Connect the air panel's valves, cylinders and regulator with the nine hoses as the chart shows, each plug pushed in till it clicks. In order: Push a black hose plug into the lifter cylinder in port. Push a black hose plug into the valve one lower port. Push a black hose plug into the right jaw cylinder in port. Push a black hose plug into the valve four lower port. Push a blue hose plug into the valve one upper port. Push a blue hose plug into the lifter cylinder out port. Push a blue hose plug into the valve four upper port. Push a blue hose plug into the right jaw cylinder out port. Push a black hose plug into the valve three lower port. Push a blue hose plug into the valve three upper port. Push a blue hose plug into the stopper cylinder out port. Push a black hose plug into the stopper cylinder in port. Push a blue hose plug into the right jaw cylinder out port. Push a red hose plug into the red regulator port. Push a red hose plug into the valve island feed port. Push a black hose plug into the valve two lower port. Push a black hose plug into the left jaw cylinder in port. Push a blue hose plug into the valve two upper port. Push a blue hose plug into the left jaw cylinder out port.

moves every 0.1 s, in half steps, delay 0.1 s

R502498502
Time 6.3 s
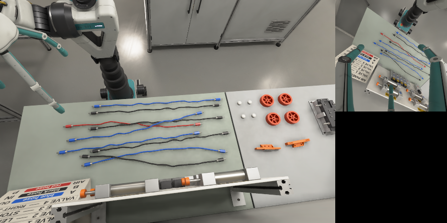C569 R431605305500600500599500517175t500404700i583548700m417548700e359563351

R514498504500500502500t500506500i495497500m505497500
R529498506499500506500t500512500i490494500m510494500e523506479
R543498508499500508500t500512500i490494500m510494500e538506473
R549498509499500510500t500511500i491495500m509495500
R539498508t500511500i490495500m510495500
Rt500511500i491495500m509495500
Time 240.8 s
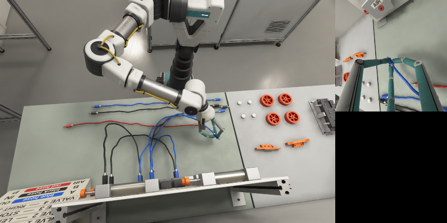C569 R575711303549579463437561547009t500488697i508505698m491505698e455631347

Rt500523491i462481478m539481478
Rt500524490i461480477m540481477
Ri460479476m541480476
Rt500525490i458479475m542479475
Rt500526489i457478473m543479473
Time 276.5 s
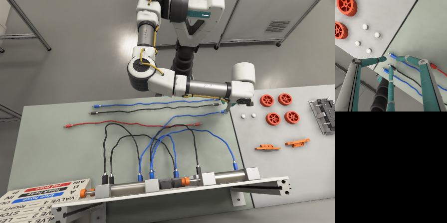C569 R592708340517598503403517482033t500477699i520512699m480511699e491640338

hold
hold
R496512499t500504500i497498500m503498500
R492528497500498500500
R489548494t500501500i500499500m501500500
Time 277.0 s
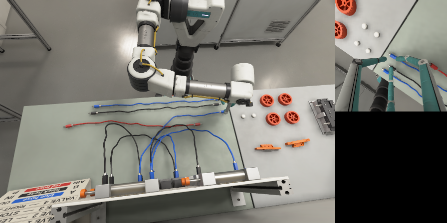C569 R591710340517598503403517482027t500480699i517510699m483510699e490640338

R489558494500496500500t500508498i490494497m511494497
R492556497t500501500i499499500m501500500
R496548499t500505499i494497499m506496498
R500536502t500496501i504503502m495503502
R502526502
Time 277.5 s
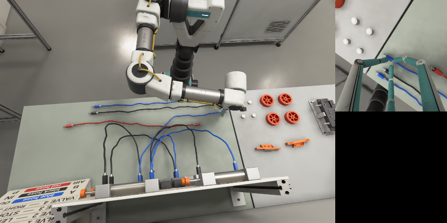C569 R589720339517598504404518480017t500484698i512507698m488507698e488646338

R502518502
R502514502
R504510503i501500500
R508510503
R510510501t500499501
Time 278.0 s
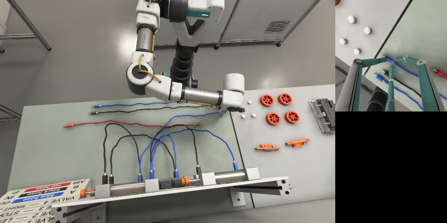C569 R590722339518598503404518480025t500482698i516510699m484509700e488648338

R510510503t500499502
R510512503500500498500t500497502
R508512503501500494500
R506514501504500488500t500494503
R502516500504500484500t500492504
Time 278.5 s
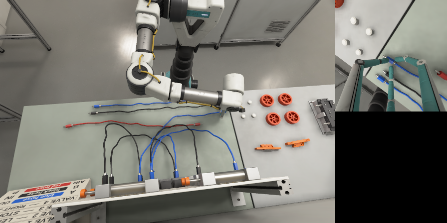C569 R591722339521598504404522481021t500487698i517510699m484509700e487649338

R502516500504500486500t500490504e465524505
Rt500489504
Rt500494502
Rt500497501
R504508503t500498501
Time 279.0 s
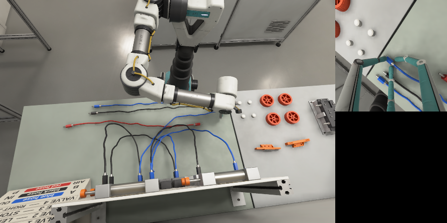C569 R591723339528596506406529481027t500478701i517510699m484509700e483652339

hold
R504508503501500496500t500502499i496498500m505497500
R504512503502500486500t500503499
R502514502504500474500i496498500m505497500
R500516502507502469500t500499500i496498500m505497500
R498516502507500465500i496498500m505497500
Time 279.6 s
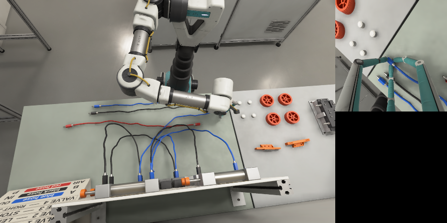C569 R592724340539592508410540482017t500482699i512507699m490506700e476657340

R500518500507500465500t500499500i500501500m501500499
R500518502507500467500t500509498i492497498m509497497
R500518502507500469500t500511497i491498497m510497496
R500516502506500477500t500511497i490498498m511497497
R500514502t500511497i489497497m512496496
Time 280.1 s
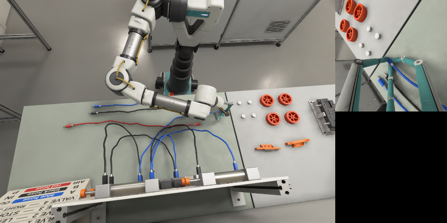C569 R592724340558580512421560484013t500482699i510503698m491503698e463669346

Rt500512497i488497497m513496496
Rt500513496i486497496m514496495
R504508503t500514495i485496495m516495494
R504502503t500515495i484496495m517494494
R502492502t500516494i482495494m518493493
R502480502t500517494i481494493m520492492
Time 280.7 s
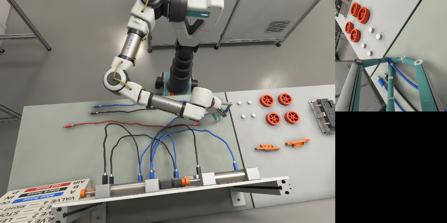C569 R592724340561579512423562484012t500483698i510503698m492503698e462671347

R502466502i479492492m521490491
R502448502i477488490m523487489
R502438502t500514496i476487489m525486488
R502434502t500515495i474487488m526486487
R502444502t500516494i473487487m528485486
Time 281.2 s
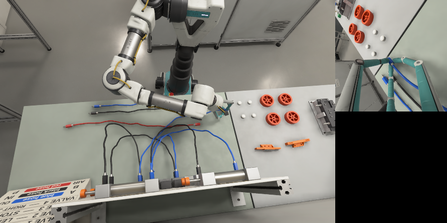C569 R592717340560579512423562485010t500487697i509505698m492504699e462666346

Rt500517494i472486487m529485486
Rt500518493i471485485m530484484
Rt500519493i469484484m532484483
Rt500520493i468484484m533483483
Rt500520492i467483482m534482481
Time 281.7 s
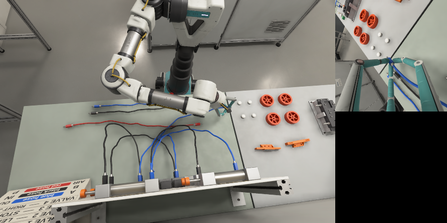C569 R592711340560579512423562484009t500487696i509505698m492504698e462664345

Rt500521492i465483482m536482481
Rt500522491i464482480m537481479
Rt500523491i463481479m538480478
Ri462481478m539480477
R495496503500504502500t500524490i461480477m541479476
R485490506499510504500t500525489i459479476m542479475
R468480511501520510500t500526489i458479475m543478474
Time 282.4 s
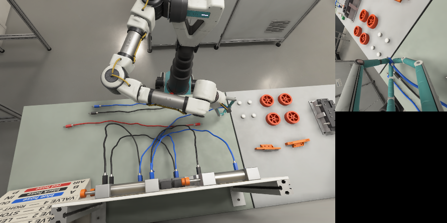C569 R592711340560579512422561485008t500488696i509506698m492504698e462664345

R449472517502530514500t500527489i457478474m544477473
R434464523503538519500i456477473m545477472e454428509
R426462523503544521500t500528488i455477472m547476470e450422513
R422460523503546523500t500529488i454476471m548476469
R420460520503548523500t500529487i453476470m548476468
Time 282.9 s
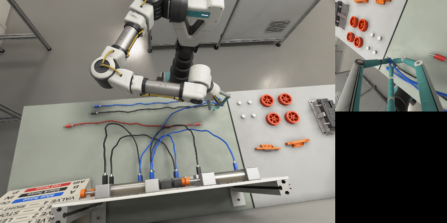C569 R578705342552585498415552508008t500489696i509506698m492505698e453650347

R416460518503548521500
R411460515503548519500
R405460512506548517500
R402460510506548515500
R398460505506548515500
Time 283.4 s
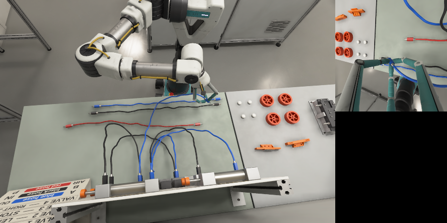C569 R559698344538591485417541537008t500489696i508506698m492505698e443638353

R394460503504550513500
R391462500504550511500t500528488i452476469m549476468e428460560
R387462499505550509500
R383462497507550509500
R382462495505550507500
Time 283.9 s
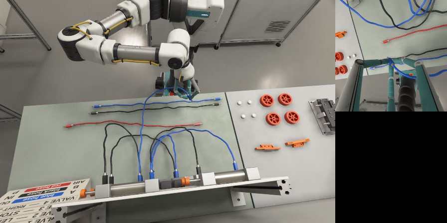C569 R536690343526594477432534565008t500489696i508506698m492505698e429631364

R380458490505550505500
R379454486503552505500m550477467
R377448484501552504500
R378440480499552504500e438490590
R381432474495550503500e442490588
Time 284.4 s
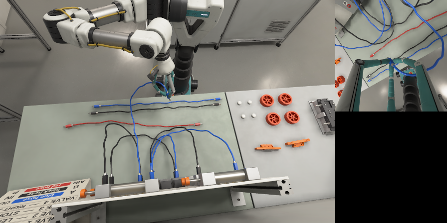C569 R510681340515595472459532585008t500489696i509506698m492505698e415629381

R385424469492546501500t500527489i451476468e453488586
R392416464488542500500
R401408457484538500500
R415402447480534499500
R429400435474530498500
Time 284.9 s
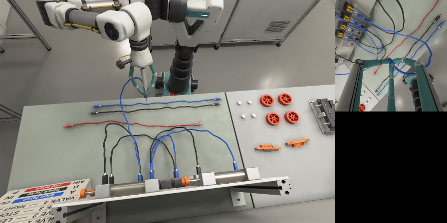C569 R488665331506592461485539591008t500489696i508506698m492505698e408626395

R449406420468524495500
R472418401460518496500t500526490m551477466
R496436388454510495500
R522454380452502495500e503500490
R539472376450496497500
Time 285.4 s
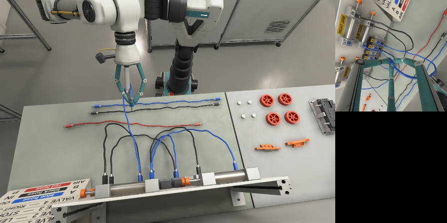C569 R482649310504579439497561579008t500489696i508506698m492505698e408625395

R553484374450492497500
R561494374452490497500
R565502372454488497500i450477467
R564510372458488498500
R559520373466490497500e526524445
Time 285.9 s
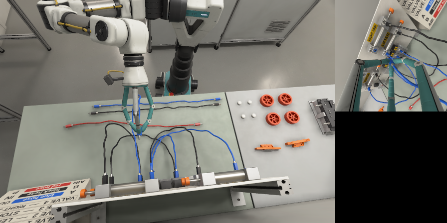C569 R493646282510556418494583556008t500489696i508507698m492505698e412627386

R552526382476492498500
R538526405
R526522435
R515512466t500525490m550478467
hold
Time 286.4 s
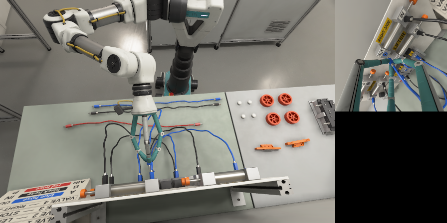C569 R500650264513548413493588547008t500489696i508507698m492505698e418630376

R505500497498500500500
Rt500524491i450476467m551478466
hold
hold
hold
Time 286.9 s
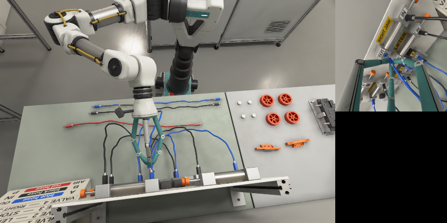C569 R500651263513547413493588546008t500489696i508507698m492505698e418630376

hold
hold
hold
R505496497502498500500
R505496493502496500500
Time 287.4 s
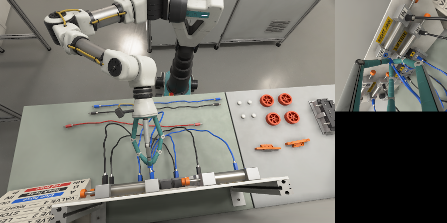C569 R500651263513547413493588547008t500489696i508507698m492505698e418630376

R506496489502494500500
R504496486
R504496486
R504496486
R506496487t500523491i450476466m552479466
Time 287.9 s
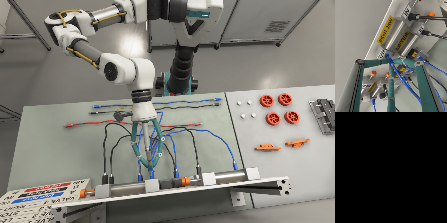C569 R501651260515548414492588547008t500489696i508507698m492505698e419630375

R504496488
R504496486
R504496486
R506496487
R504496486
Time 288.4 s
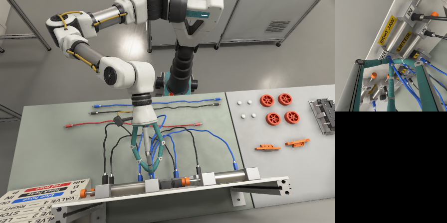C569 R501650257515548414492588547008t500489696i508507697m492505698e421631373

R504496484i451476467m552479466
R503496482i452476469
R503496480
R503494480
R504494476t500521492m552479466
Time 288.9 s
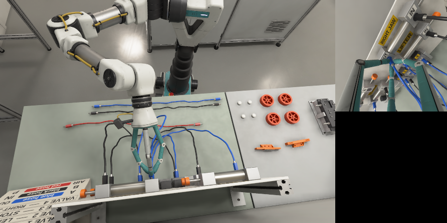C569 R501650255516548414492588548008t500491696i508508697m492507698e422631372

R504494472
R504496474t500529486i457470472m546470470
hold
hold
hold
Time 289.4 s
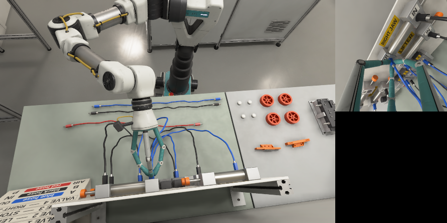C569 R501650254516549414492587548008t500493695i508510698m491508699e423631371

hold
R503498492
R502502498
R501502504
R501500508e492498511
R501500508
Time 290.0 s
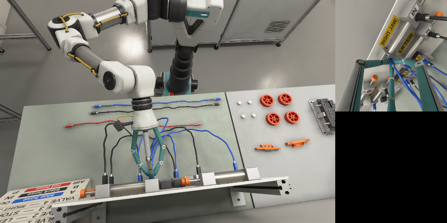C569 R501650254515548414492588547008t500491695i508508698m491506699e422631371

Rt500529486i457473472m546473470
hold
hold
hold
hold
Rt500516494i477486489m525486488
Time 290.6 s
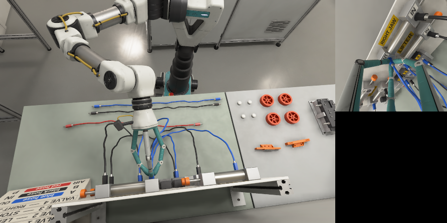C569 R501651254515548414492588547008t500490695i508507698m491505699e422630372

Rt500501500i500500501m501500500
Rt500499500i501500500m499500500
R501496504t500499500i501501500m499501500
Rt500499499i501501499m499501499
Rt500499499i502501499m499501499
Rt500491501i507503500m492505499
Rt500490503i508503501m492505500
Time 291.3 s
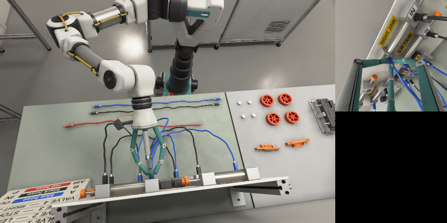C569 R501651255515548414492588547019t500484696i513510698m486508699e421630372

Ri507502501m494504501
Rt500498502i504501501
R502494512i502500501
R499488532t500499502
R497472560502498500500t500499501
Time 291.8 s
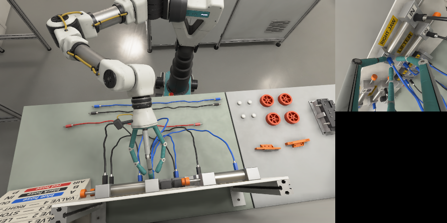C569 R501650256515548414492588547034t500477699i520512699m480512699e421630373

R495450588
R507442602506490503500
R523456604511478508500
R540480599519466511500e479490535
R549498590521460511500e484494526
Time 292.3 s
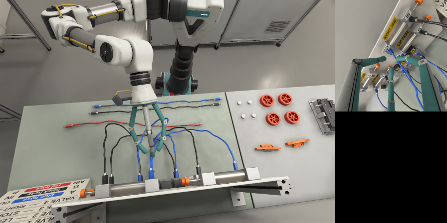C569 R503643275522552418485585550034t500477700i520512700m480512699e416627381

R552510585523458511500
R555516579523456511500
R557520577523456511500
R558524573523456511500
R560526574523456511500
